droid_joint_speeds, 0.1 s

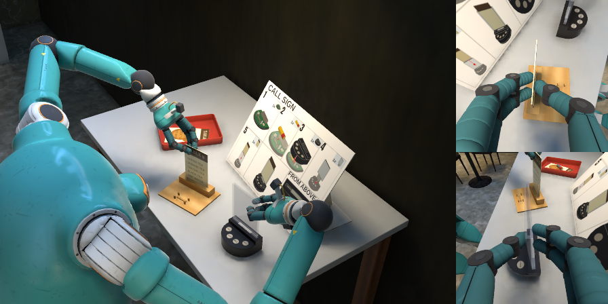R joints 42 40 -2 101 -78 94 -143, 440 -137 153, -8 85 -52, 99 11 2, 5, tips 0 -13 146, 12 8 147, -12 8 148. L joints 71 92 -63 128 -77 38 -111, 423 179 149, 31 -60 -74, -92 -39 -7, 0, tips 0 10 146, 12 -6 147, -12 -6 147. Torso joints 472. Base. Camera -204 -968 1134, 44 66 -61, 84 -54 2

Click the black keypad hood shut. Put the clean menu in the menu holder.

[0.00, 0.00, 0.00, 0.00, 0.00, 0.00, 0.00, 1.00, 0.000, 0.101, -0.067, 0.000, -0.075, -0.046, 0.000, -0.080, -0.048, 0.00, 0.00, 0.00, 0.00, 0.00, 0.00, 0.00, 1.00, 0.000, -0.105, -0.047, 0.000, 0.086, -0.037, 0.000, 0.087, -0.046, 0.000, 0.000, 0.000, 0.00]
